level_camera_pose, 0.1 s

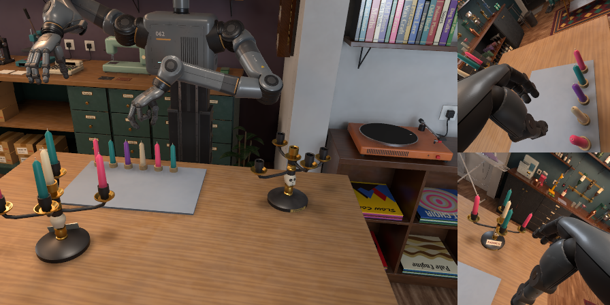R -534 302 1109, 11 98 -16, -18 -14 -97, 96, tips 17 -13 122, 29 106 123, 6 107 125, -18 107 121. L -282 480 1193, -1 100 1, 86 1 51, 43, tips 17 -17 123, 26 -76 124, 6 -76 124, -13 -40 66. Camera 1557, 2 44 90, 100 -3 0
R366576527511598484482486403096t500500500i500500500m500500500r500500500 L429620548499600501586501551043t500500500i500500500m500500500r500500500

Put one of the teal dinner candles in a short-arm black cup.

L417623551499600500581501559043r500500499
